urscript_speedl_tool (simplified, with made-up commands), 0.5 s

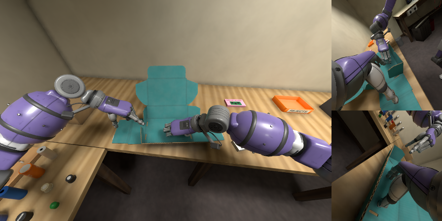R 55 457 285, -3 93 37, -100 -3 0, 75, tips 15 1 125, 21 92 126, 4 92 125, -12 93 121. L -150 369 276, 15 99 3, -99 15 -2, 71, tips 15 12 123, 15 -104 124, 6 -44 74, -10 -40 66. Base. Head 0 46. Camera 475, 0 72 69, 100 0 0

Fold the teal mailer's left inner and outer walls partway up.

right: speedl(in_tool([-0.027, 0.001, -0.059, 0.00, 0.08, 0.00]), a=5)
right: rq_move(121)
right: set_thumb([-0.017, 0.017, -0.001])
right: set_index([-0.001, -0.023, -0.001])
right: set_middle([0.000, -0.025, 0.001])
right: set_ring([0.000, -0.025, 0.000])
left: speedl(in_tool([-0.013, 0.030, 0.006, 0.01, -0.01, -0.06]), a=5)
left: rq_move(132)
left: set_thumb([0.000, -0.037, -0.009])
left: set_index([0.000, 0.031, 0.001])
left: set_middle([0.000, 0.000, 0.000])
left: set_ring([0.000, 0.000, 0.000])
set_base([0.000, 0.000, 0.000])
set_head([0.00, 0.00])
